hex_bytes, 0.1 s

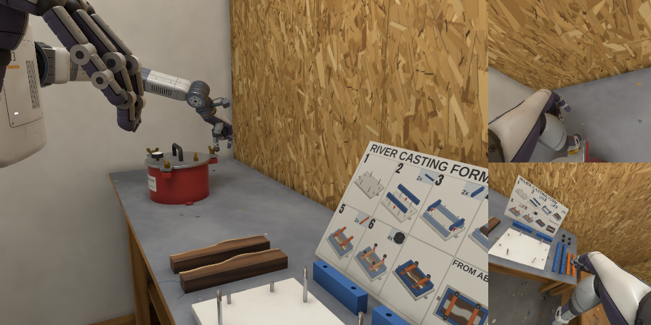R -154 39 326, 0 100 0, 99 0 12, 96, tips 15 -12 123, 21 106 124, 4 106 125, -13 107 122, -28 104 102. L -82 293 1422, 0 100 0, -59 0 -81, 31, tips 14 -16 124, 15 -81 125, 6 -43 74, -10 -40 66, -22 -39 60. Camera 450, 0 24 97, 100 2 0

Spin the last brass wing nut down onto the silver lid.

8018018008008007FF0008008008008008008008008008008008008008008008007B88507FF8008007FFA40800800800800800800800800800800800800800800800
